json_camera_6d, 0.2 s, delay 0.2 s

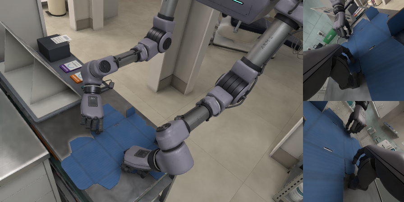R -223 109 855, -28 84 46, 38 53 -76, 16, tips 14 24 109, 23 67 109, 5 43 74, -11 40 66, -27 38 59. L -64 231 763, -31 72 62, 78 56 -27, 16, tips 15 -24 109, 23 -66 109, 5 -43 74, -11 -40 66, -27 -38 59. Base. Camera 697, 15 -72 -68
{"right": {"position": [-0.223, 0.109, 0.855], "rotation": [0.883, 0.043, 0.468, 0.375, 0.534, -0.758], "gripper": 0.016, "thumb": [0.014, 0.024, 0.109], "index": [0.023, 0.067, 0.109], "middle": [0.005, 0.043, 0.074], "ring": [-0.011, 0.040, 0.066], "little": [-0.027, 0.038, 0.059]}, "left": {"position": [-0.064, 0.231, 0.763], "rotation": [0.538, -0.403, 0.741, 0.785, 0.560, -0.265], "gripper": 0.016, "thumb": [0.015, -0.024, 0.109], "index": [0.023, -0.066, 0.109], "middle": [0.005, -0.043, 0.074], "ring": [-0.011, -0.040, 0.066], "little": [-0.027, -0.038, 0.059]}, "base": [0.000, 0.000, 0.000]}

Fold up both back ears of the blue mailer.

{"right": {"position": [-0.210, 0.096, 0.831], "rotation": [0.890, 0.057, 0.453, 0.390, 0.423, -0.818], "gripper": 0.004, "thumb": [0.016, 0.027, 0.107], "index": [0.023, 0.067, 0.109], "middle": [0.005, 0.043, 0.074], "ring": [-0.011, 0.040, 0.066], "little": [-0.027, 0.037, 0.060]}, "left": {"position": [-0.069, 0.204, 0.751], "rotation": [0.526, -0.409, 0.746, 0.748, 0.640, -0.176], "gripper": 0.003, "thumb": [0.016, -0.027, 0.108], "index": [0.023, -0.066, 0.110], "middle": [0.005, -0.043, 0.075], "ring": [-0.011, -0.040, 0.067], "little": [-0.027, -0.038, 0.059]}, "base": [0.000, 0.000, 0.000]}
